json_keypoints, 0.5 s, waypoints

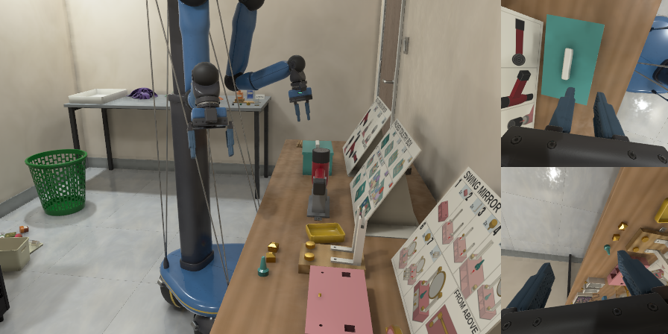R 325 -527 1011, 27 -34 -90, 76 65 -2, 94. L 333 190 975, 18 -2 -98, -93 -33 -16, 30. Base. Camera 925 -1471 1336, -43 85 -31, 89 45 -1
{"right": {"points": [293.0, -486.4, 1119.6, 282.3, -564.3, 1012.6, 368.5, -489.8, 1010.4]}, "left": {"points": [311.7, 192.7, 1092.8, 309.9, 181.9, 970.7, 356.4, 198.6, 978.8]}, "base": [0.0, 0.0, 0.000]}

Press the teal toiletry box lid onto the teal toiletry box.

{"done": true}
